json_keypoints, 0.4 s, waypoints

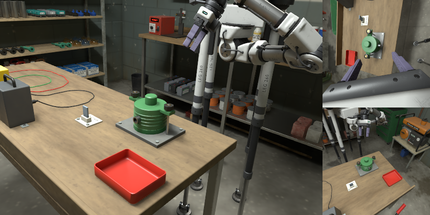R 525 -121 295, 26 -41 -87, -96 2 -29, 87. Base. Camera 1417 101 455, -86 -31 -40, -36 93 5
{"arm": {"points": [494.0, -72.2, 400.4, 576.3, -122.6, 311.2, 473.9, -120.4, 279.8]}, "base": [0.0, 0.0, 0.000]}

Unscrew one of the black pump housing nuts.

{"arm": {"points": [549.3, -97.0, 375.5, 599.0, -163.5, 277.4, 541.6, -98.3, 247.2]}, "base": [-0.1, 0.2, 0.000]}
